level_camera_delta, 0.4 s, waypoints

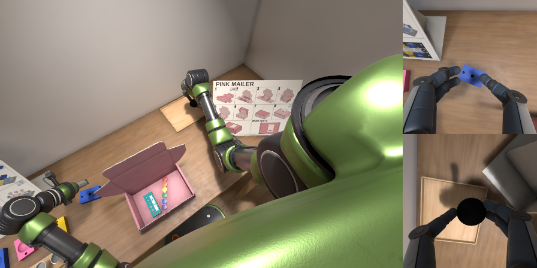R -37 736 621, 15 98 10, 78 -5 -63, 48, tips 0 -31 145, 12 32 146, -12 35 146. L -507 709 150, -36 88 31, 80 12 58, 35, tips 0 27 146, 12 -25 147, -12 -25 147. Base. Camera 846, 0 87 49, 100 0 0

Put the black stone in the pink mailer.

R549492367489446483485t500510498i500490498m500492499 L499500500500500500501t500501499i500500500m500500500 B500500500
